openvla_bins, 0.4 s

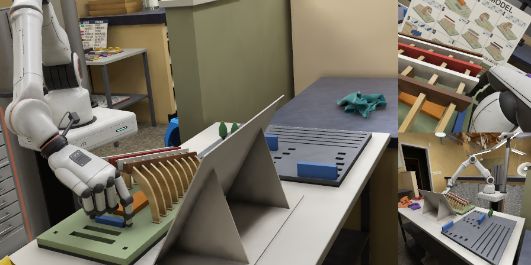R -211 195 1188, 18 88 43, 85 8 -51, 57, tips 22 14 177, 21 121 178, 9 64 89, -14 61 80, -31 59 72. Base. Camera 575, -10 -95 -31

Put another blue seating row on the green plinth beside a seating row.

128 128 128 128 128 128 117 128 126 128 128 129 128 128 127 137 128 125 134 128 125 135 128 128 128
